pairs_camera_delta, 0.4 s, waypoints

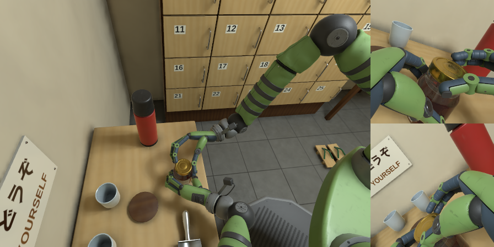R 2 141 677, -44 85 -28, -90 -43 12, 60, tips 16 3 146, 23 75 144, 7 81 144. L -6 185 732, -28 -32 91, 96 -4 28, 69, tips 15 2 147, 23 -81 144, 6 -83 144. Camera 720, 5 -62 -78

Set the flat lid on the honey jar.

R: position x=-1 y=+0 z=-1 rotation rx=+0.3 ry=+0.6 rz=+0.3 grip=+23 thumb thumb_x=-1 thumb_y=-12 thumb_z=-3 index index_x=+0 index_y=+14 index_z=+0 middle middle_x=+0 middle_y=+8 middle_z=+0 | L: position x=-1 y=+1 z=+1 rotation rx=-0.1 ry=+0.3 rz=-0.1 grip=-14 thumb thumb_x=+2 thumb_y=-31 thumb_z=+3 index index_x=-2 index_y=+26 index_z=-6 middle middle_x=+0 middle_y=+15 middle_z=-4
